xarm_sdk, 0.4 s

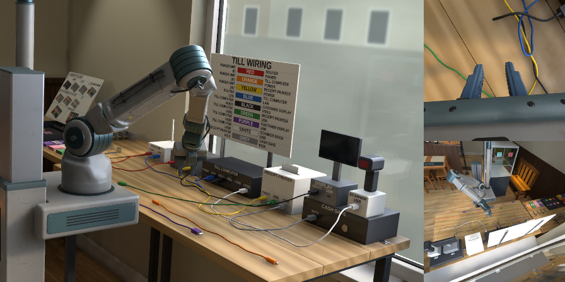R 463 56 907, 20 43 -88, 91 -42 0, 32. Base. Camera -694 -1531 1410, 61 77 -19, 79 -61 7
arm.set_servo_cartesian([463.0, 56.5, 907.2, 179.9, -28.6, 65.1])
arm.set_gripper_position(246)
base.move(0.0, 0.0, 0.0)

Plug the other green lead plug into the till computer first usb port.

arm.set_servo_cartesian([399.8, 152.5, 897.3, 179.8, -28.2, 90.5])
